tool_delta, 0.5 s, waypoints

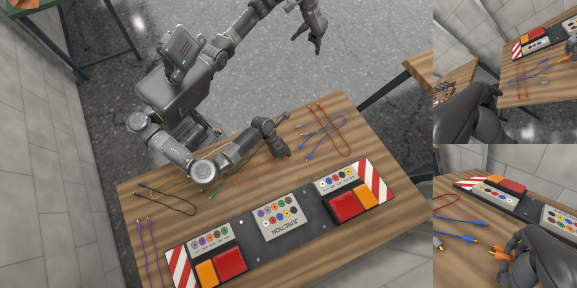R 285 909 271, 31 93 19, 52 0 -85, 1, tips 18 35 106, 18 57 108, 6 44 62, -10 42 55, -22 41 50. L 338 645 628, 0 100 0, -75 0 66, 72, tips 15 12 123, 15 -106 124, 6 -44 75, -10 -40 66, -21 -39 59. Base. Camera 1781, -3 95 31, 100 4 0

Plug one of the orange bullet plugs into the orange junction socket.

R480544428502457489499t501512493i503485492m500500500r499501500l500501500 L500500500t500500500i500500500m500500499r500500500l500500500
